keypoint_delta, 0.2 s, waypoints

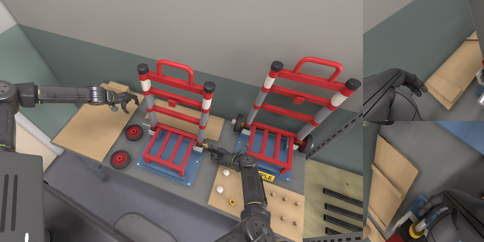R 130 815 412, -86 -8 51, 6 97 25, 39, tips 12 14 104, 20 65 105, 5 65 105, -8 34 55, -18 33 50. L -245 756 597, 19 98 -1, -60 11 -80, 51, tips 13 -7 104, 20 -71 106, 5 -72 105, -9 -34 55, -18 -33 50. Base. Camera 890, 0 83 56, 100 0 0

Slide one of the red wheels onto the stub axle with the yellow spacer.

R528497488499500499501509499t500500500i500500500m500500500r500500499l500500499 L500500500t500500500i500500500m500500500r500500500l500500500 B500500500
